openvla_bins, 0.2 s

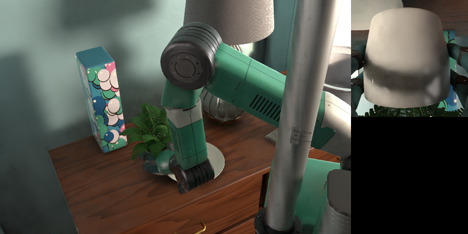R -42 109 1123, -34 -8 94, -91 28 -31, 88, tips 19 -55 147, 18 49 147, -18 52 147, -18 -59 147. Camera 854, -4 -80 -60

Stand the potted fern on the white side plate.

162 119 141 129 151 145 148 128 128 128 128 128 128 128 128 128 128 128 128
